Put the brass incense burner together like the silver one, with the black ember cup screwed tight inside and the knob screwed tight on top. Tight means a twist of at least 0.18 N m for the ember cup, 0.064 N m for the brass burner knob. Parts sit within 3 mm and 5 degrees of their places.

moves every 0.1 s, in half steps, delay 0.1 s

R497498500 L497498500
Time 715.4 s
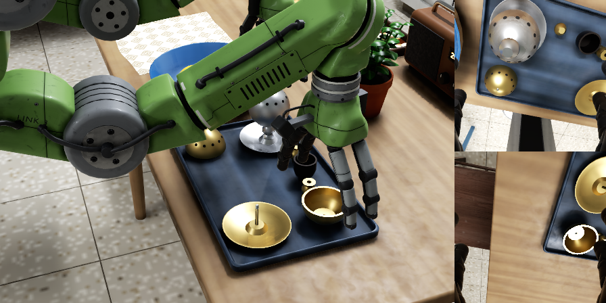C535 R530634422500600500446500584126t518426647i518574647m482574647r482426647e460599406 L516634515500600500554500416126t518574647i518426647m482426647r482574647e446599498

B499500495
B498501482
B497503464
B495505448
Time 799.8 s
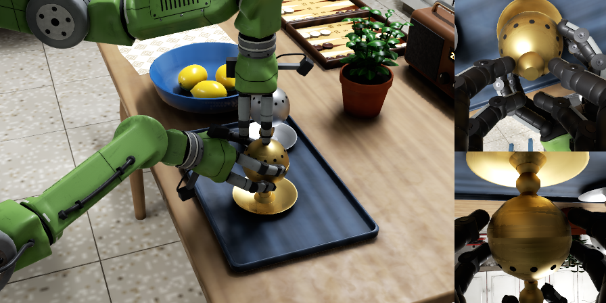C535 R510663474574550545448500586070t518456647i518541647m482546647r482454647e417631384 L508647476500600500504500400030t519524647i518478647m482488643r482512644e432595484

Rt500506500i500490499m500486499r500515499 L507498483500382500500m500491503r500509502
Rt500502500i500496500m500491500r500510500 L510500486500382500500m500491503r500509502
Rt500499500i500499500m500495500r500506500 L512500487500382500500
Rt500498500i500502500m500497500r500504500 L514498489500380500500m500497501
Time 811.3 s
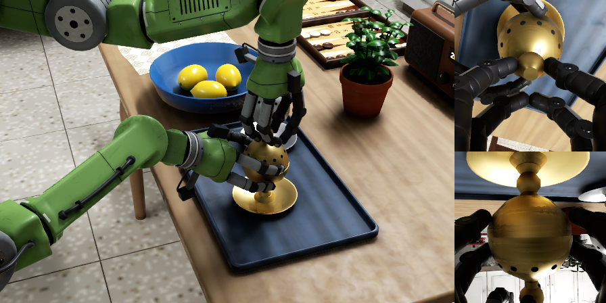C535 R510663474574550545448500586070t519457646i518543647m482544646r482456646e417631384 L515647472500600500583500556021t519518646i518482647m482492643r482506643e439595482

L480498496500620500500r500501501
L479498500500620500500
Rr500531494 L480500504500620500500
L481500507500620500500e484498504
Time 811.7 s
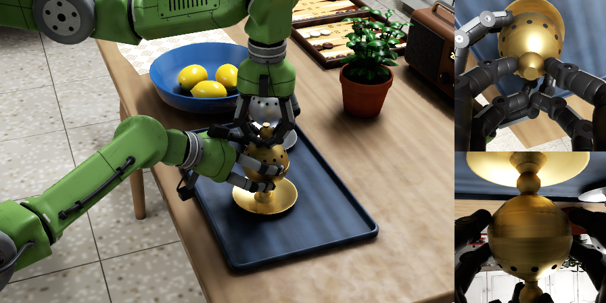C535 R510663474574550545448500586070t519457646i518543647m482544647r482456646e417631384 L511647471500600500597500475021t519519647i518482647m482492643r482508643e435593482

Re500502500 L484498512502620501500e488510505
Rm500467493 L485498514502620501500t500494497m500499500r500501500e490512505
L489500516500622500500t500494498i500510497e492504506
L493500517500620500500e496504505
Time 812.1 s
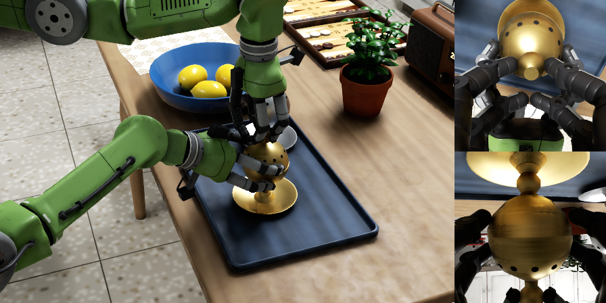C535 R510663474574550545448500586070t519457646i518543647m482544646r482456646e417631384 L508647473500600500555500416021t519519647i518482647m482491643r482508644e432593483

L497498518500620500500t500491497i500513495m500502499r500498499e500500506
Rr500532494 L501498519502620501500t500490497i500515495m500504499r500496499e505498506
L504498516502612501500e507494504
Rm500466493 L503498511500574500500i500514495
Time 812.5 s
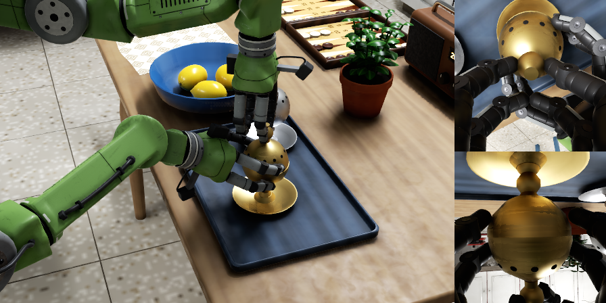C535 R510663474574550545448500586070t519457646i518543647m482544646r482456646e417631384 L508647477500600500473500404021t519519647i518482647m482492643r482507643e431593484

L501498504t500491497i500513495m500501500r500499499
Lt500493497i500511496m500499500r500501500
Li501510497m500498501
Lt500495499i500507498r500501501
Lt500498500i500502499m500501500r500499500
Rr500533493 L498498499500498500500t500501500i500499500m500501499r500499500
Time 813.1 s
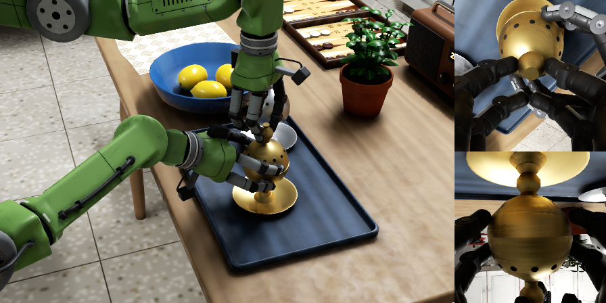C535 R510663474574550545448500586070t519457646i518543647m482544646r482456646e417631384 L508647479500600500444500417021t519519647i518482647m482491644r482508644e432593484

Rm500465493 L498500499500494500500i500499500m500500499r500501500
L497500497500482500500t500502500i500498500m500498500r500502500
L494500492500444500500t500502500i500498500m500497501r500503500
L494498486500406500500t500505500i500495500m500492502r500508501
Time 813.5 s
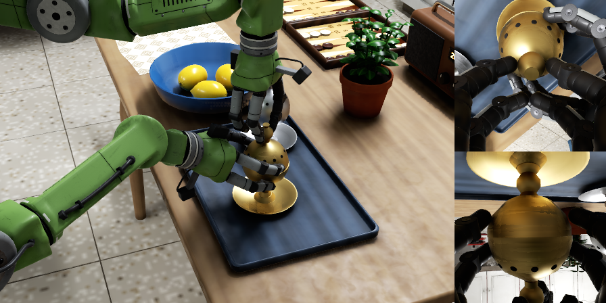C535 R510663474574550545448500586070t519457646i518543647m482544646r482456646e417631384 L508647478500600500452500412025t519521647i518480647m482491643r482508644e432593484

L495498482500384500500t500503500i500497500m500489502r500511502
Rm500465492 L500498479500380500500t500501499m500489502r500511502
Rr500534493 L504500480500378500500t500499500r500508502
Rm500464492 L507500483500380500500m500495501r500505501
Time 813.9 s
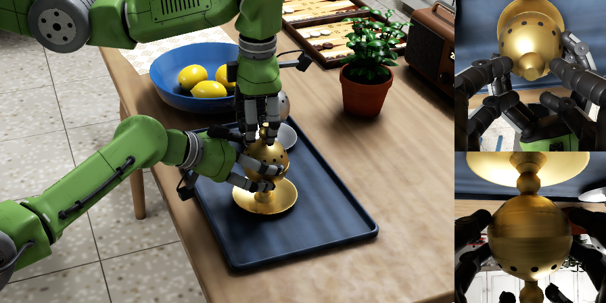C535 R510663474574550545448500586070t519457646i518543647m482544646r482456646e417631384 L508647474500600500530500405032t519524647i518477647m482480645r482519645e432597483

L508498486500380500500r500503501
L512498487500380500500
L516498490500380500500
L516500494500380500500r500501500
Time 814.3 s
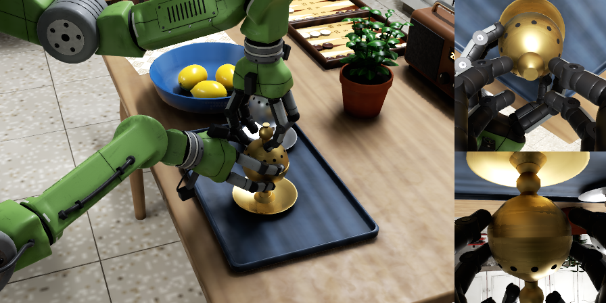C535 R510663474574550545448500586070t519457646i518543647m482544646r482456646e417631384 L510647472500600500591500459031t519524647i518477647m482477646r482523647e435601482

L517500499500380500500
L516500503500380500500
Rm500463492r500535493 L515498507501380498500
L514498510500378500500
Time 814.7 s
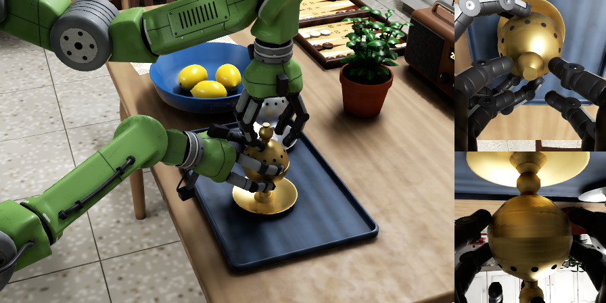C535 R510663474574550545448500586070t519457646i518543647m482544646r482456646e417631384 L514647472500600500591500542031t519524647i518477647m482477646r482523647e440604481

L511498514500380500500
L507498517500380500500
L505500518500380500500
L503498520500380500500e506506508
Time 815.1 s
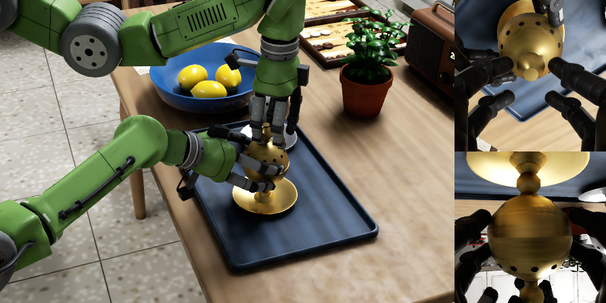C535 R510663474574550545448500586070t519457646i518543647m482544646r482456646e417631384 L516647475500600500528500596031t519524647i518477647m482477646r482524647e443607482

Rr500535492 L497498518500380500500e500500508
Re502498501 L492498519500380500500e492496506
Rm500462491 L489500516500380500500e489498507
Rr500536492e501500502 L485500514500380500500e486498504
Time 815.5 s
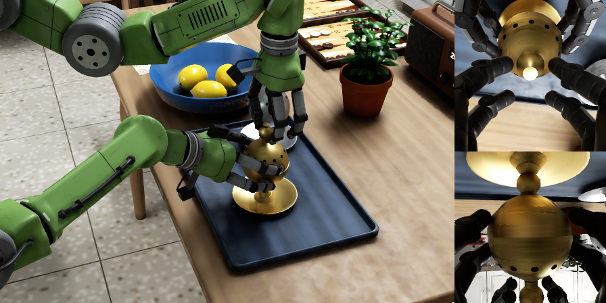C535 R510663474574550545448500586070t519457646i518543647m482544646r482456646e417630384 L516647478500600500447500585031t519524647i518477647m482477646r482524647e443608484

L483500509500380500500e486502504
Re500504500 L481498507500380500500e482498503
L480498504500380500500e485498502
L479500500500386500500e485502502
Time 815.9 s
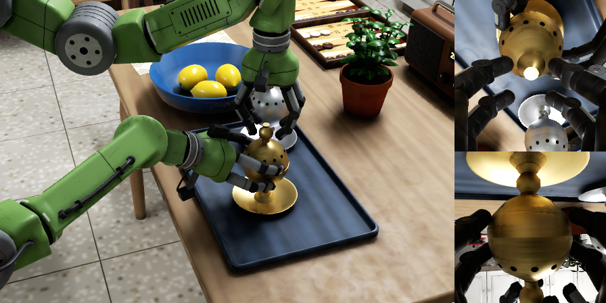C535 R510663474574550545448500586070t519457646i518543647m482544646r482456646e417631384 L513647480500600499401500516031t519524647i518477647m482477646r482524647e440608485

L488498498500426500500e494504500
L494500498500470500500e500502500
Rm500461491 L498500499
Rr500537492
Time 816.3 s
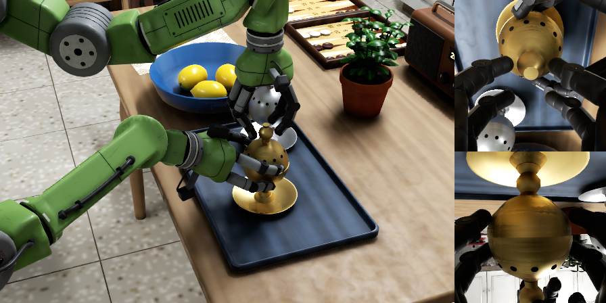C535 R510663474574550545448500586070t519457646i518543647m482544646r482456646e417631384 L511647480500600500404500473031t519524647i518477647m482477646r482524647e438608485

Rt499500500 Lt500496499i500504499m500502500r500497500
L498500499500502500500t500494499i500506499m500504500r500495500
L498500499500504500500t500494500
L500498500500508500500t500496500i500505500m500504500r500495500
L502498501500518500500t500501500i500499500m500504500r500496500
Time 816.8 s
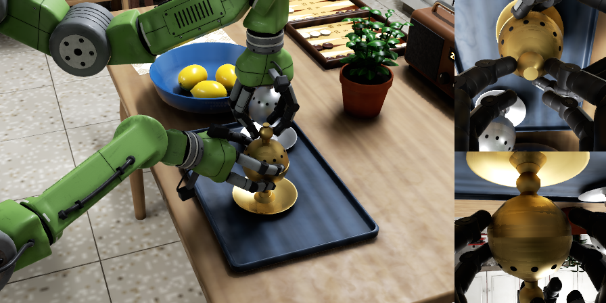C535 R510663474574550545448500586071t518457646i518543647m482544646r482456646e417631384 L511647480500600500403500474023t519519647i518480647m482480646r482520647e438608485

L508500502500554500500t500495498i500506498m500505499r500495498
Rt501500501 L513500500500594500500t500488495i500516494m500514495r500486494
L518498497500616500500t500481492i500526489m500521490r500478489
Rt501501500r500538491 L517496493501620498500t500483493r500482491
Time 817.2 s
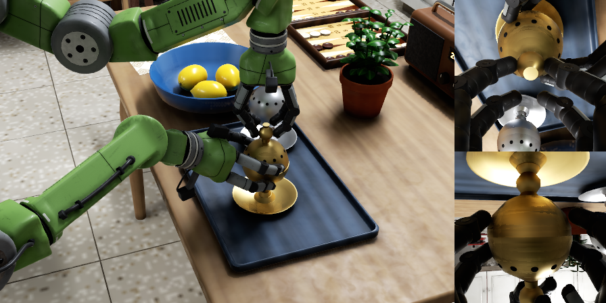C535 R510663474574550545448500586071t518457647i518543647m482544646r482456646e417631384 L513647480500600500400500510021t519518646i518481646m482486645r482513645e439606485

Rm500460490e500502500 L514496489501620498500i500524490m500510496r500490496e507472496
Rt500500499 L510496486501620498500t500485494i500522491m500508497r500492497
L507496483500620500500t500486495i500521492m500506498r500494498
L506496481500620500500t500487495i500519492m500505498r500495498
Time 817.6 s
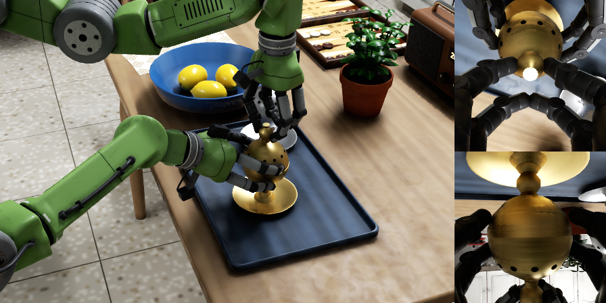C535 R510663474574550545448500586070t519457647i518543647m482544646r482456646e417631384 L516647479500600500442500581020t519517646i518482646m482494642r482505642e441601484

L501496482500620500500t500488496i500518493m500504498r500496499
L497496482500620500500t500489496i500517494m500503499r500497499
L493496481500620500500i500515494m500501499r500498499
L489498482500620500500t499491497i500514495m500501500r500499500
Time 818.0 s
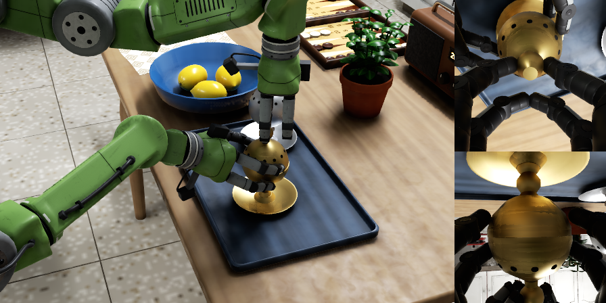C535 R510663474574550545448500586071t519457646i518543647m482544646r482456646e417631384 L517647475500600500522500598020t519518646i518481647m482493642r482506642e441598483

Rr500539491e504500501 L486498485500620500500i500513495m500499500r500501500e487478496
L483498489500620500500t500492497
L481496492500620500500i500512496m500499500r500501500
L480498496500620500500
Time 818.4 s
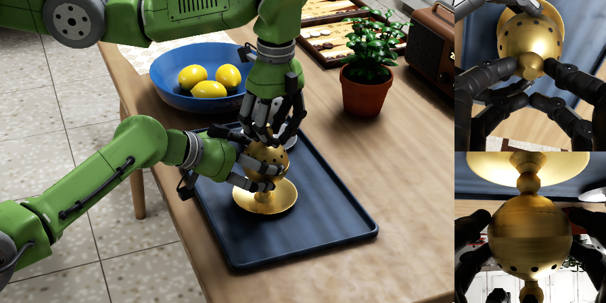C535 R510663474574550545448500586071t519457646i518543647m482544646r482456646e417631384 L514647472500600500588500548021t518518647i518481647m482492643r482507643e438594482

L479498500500620500500
L480498504502620501500t500491497i500513495m500501500e484494504
L481498509502620501500e486504504
L482498511500620500500r500499500e488510505
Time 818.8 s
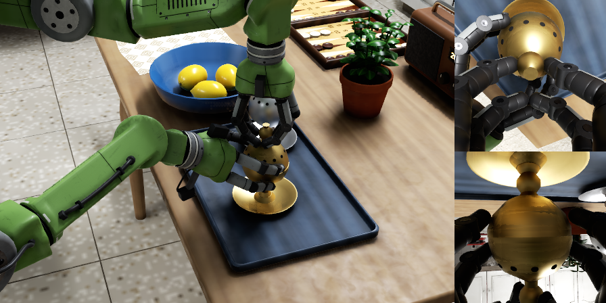C535 R510663474574550545448500586071t519457646i518543647m482544646r482456646e417631384 L511647472500600500594500466021t519518647i518481647m482491643r482507643e434592482

Re500502500 L485496514500620500500e490512505
L489498517500620500500e492506506
L492498519500620500500i500512496e496502505
Rr500540490 L497498518502620501500t500491497r500501500e498498506
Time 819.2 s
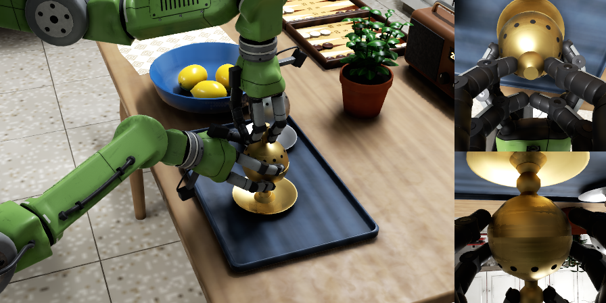C535 R510663474574550545448500586071t519457646i518543647m482544646r482456646e417631384 L508647474500600500537500407021t519518647i518482646m482492643r482507643e432594483

L501496519502620501500i500511496m500499500e503498505
L506496516500612500500t500492497e505494504
L503498511500574500500
L501498504t500491497
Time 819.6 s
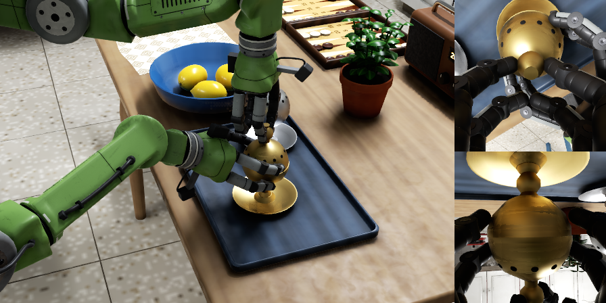C535 R510663474574550545448500586071t519457646i518543647m482544646r482456646e417631384 L508647478500600500465500406021t519519647i518482647m482491643r482507643e432593484

hold
Li500512496m500501500r500499500
Lt500493498i500509497
Lt500498499i500503499
L498498499500498500500t500501500i500499500m500499500r500501500
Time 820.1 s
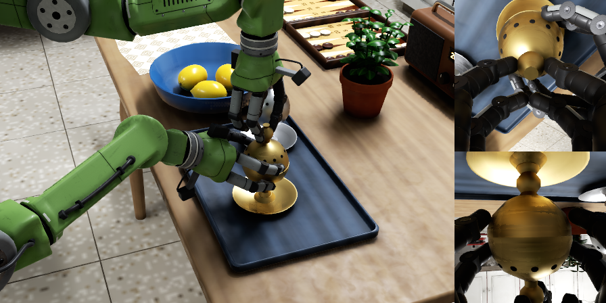C535 R510663474574550545448500586071t519457646i518543647m482544646r482456646e417631384 L508647478500600500445500417021t519519647i518482647m482491643r482507643e432593484

L498498499500492500500t500501500i500499500m500498500r500502500
L497498497500482500500t500502500i500498500m500497500r500503500
L495498490501444498500t500502500i500498500m500496500r500504500
L494500486501406498500t500504500i500496500m500493501r500508501
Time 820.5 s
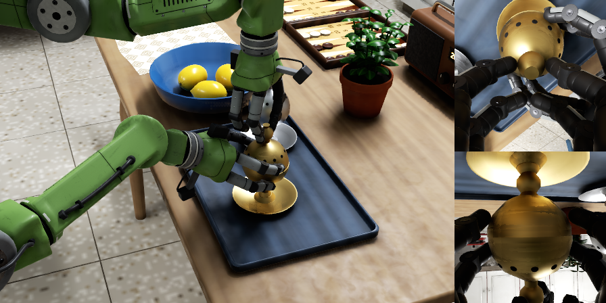C535 R510663474574550545448500586071t519457646i518543647m482544646r482456646e417631384 L508647478500600500453500412025t519521647i518480647m482489643r482509643e432593484

L495500482500384500500t500502500i500497500m500491503r500510503
L499498481498380499500m500491503r500510503
L504498480500380500500m500493502r500508502
L505500483500380500500r500505501
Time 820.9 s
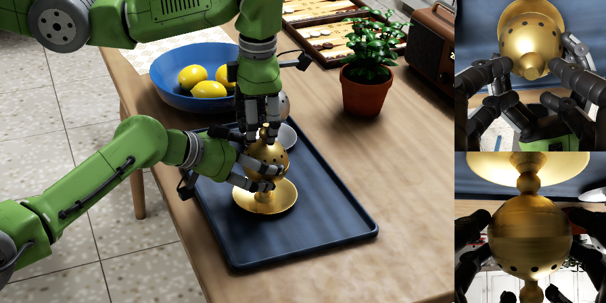C535 R510663474574550545448500586071t519457646i518543647m482544646r482456646e417631384 L508647475500600500531500405031t519524647i518477647m482480646r482519645e432597483

L509500484500380500500r500503501
L512500487500380500500
L516498490500380500500
L516498496501380498500m500499500
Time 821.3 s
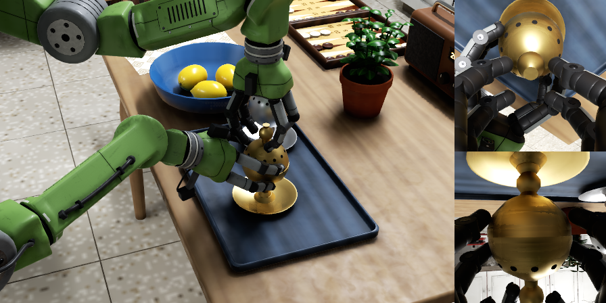C535 R510663474574550545448500586071t519457646i518543647m482544646r482456646e417631384 L510647472500600500592500460031t519524647i518476647m482477646r482523646e436601482

L517498499501380498500
L516500503500380500500
L517498507500380500500
L514498510500380500500
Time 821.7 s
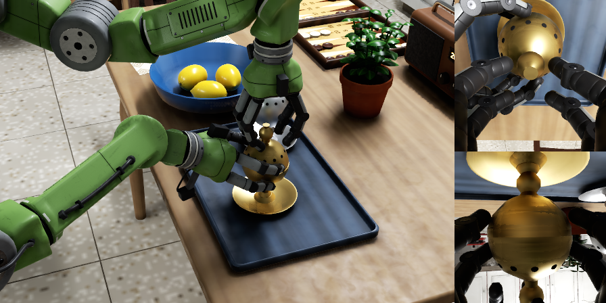C535 R510663474574550545448500586071t519457646i518543647m482544646r482456646e417631384 L514647472500600500590500543031t519524647i518476647m482477646r482523647e440604481

L511498514501380498500
L507500517501382498500
L505500518500380500500
L501498519498380499500e506504508
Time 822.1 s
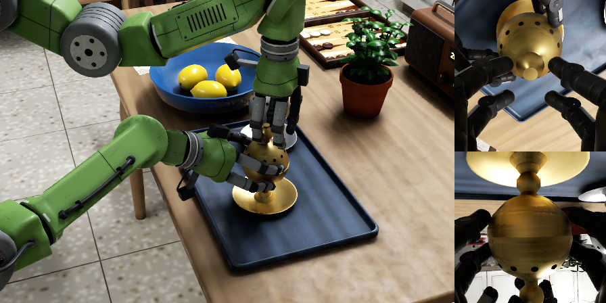C535 R510663474574550545448500586071t519457646i518543647m482544646r482456646e417631384 L517647475500600500528500596031t519524647i518476647m482477646r482523647e443607482

L497498518498380499500e498498508
Re500498500 L490500518500380500500e491496508
L487500515500380500500e492500506
Re500504500 L486498512500380500500e488500505
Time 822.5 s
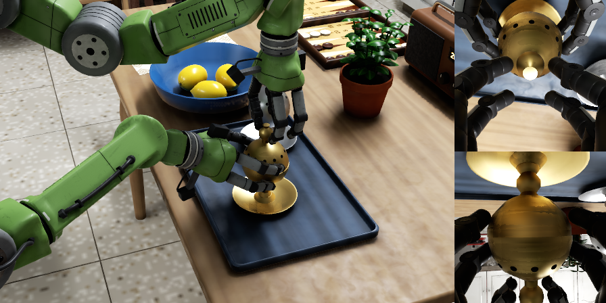C535 R510663474574550545448500586071t519457646i518543647m482544646r482456646e417630384 L516647478500600500447500585031t519524647i518476647m482477646r482523647e443607484

Re500504500 L484498510500380500500e486496504
L481500507500380500500e486500504
L480498504500380500500e485502502
L481498501500388500500e483500501
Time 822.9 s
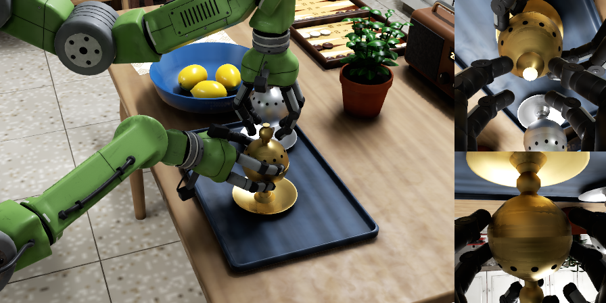C535 R510663474574550545448500586071t519457646i518543647m482544646r482456646e417631384 L513647480500600500401500516031t519524647i518476647m482477646r482523647e440607485

L488498498500428500500e490498499
Re500500500 L494500498500470500500e496498499
hold
hold
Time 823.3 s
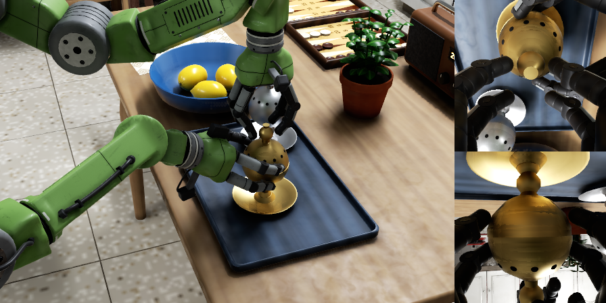C535 R510663474574550545448500586071t519457646i518543647m482544646r482456646e417630384 L511647480500600500404500473031t519524647i518476647m482477646r482523647e438607485

Lt500496499i500503500m500502500r500497500
L500498500500504500500t500494499i500505500m500504500r500495500
L500498500500508500500t500494500i500505500
L502498501500520500500t500495500i500505500m500504500r500495500
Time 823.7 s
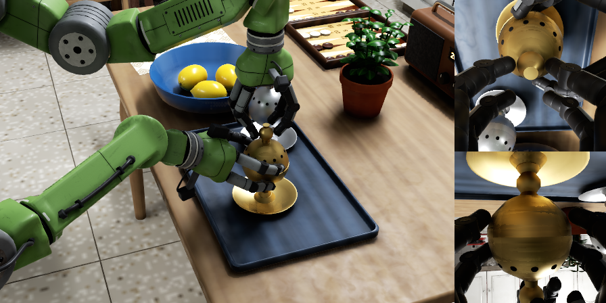C535 R510663474574550545448500586071t519457646i518543647m482544646r482456646e417630384 L511647480500600499403500475024t519520646i518479647m482479646r482520647e438607485

L508498500500558500500t500501500i500501500m500504500
L515500500500598500500t500496498i500505498m500503499r500497499
L518500497500620500500t500490496i500513495m500509496r500490496
L515498492501624498500t500485495i500519493m500516494r500484493
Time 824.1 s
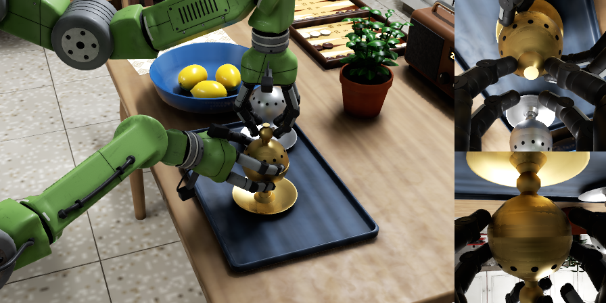C535 R510663474574550545448500586071t519457646i518543647m482544646r482456646e417630384 L513647480499600500403500522022t519519647i518481647m482483646r482516646e439605485

L514498488501626498500t499484494i500522491m500516493r500483492
L511498484500626500500t499484494r500488495
L508498481500626500500t500486495i500520492m500506498r500494498
Re500502500 L504498480500626500500t500487495i500518493m500504499r500496499e500474494
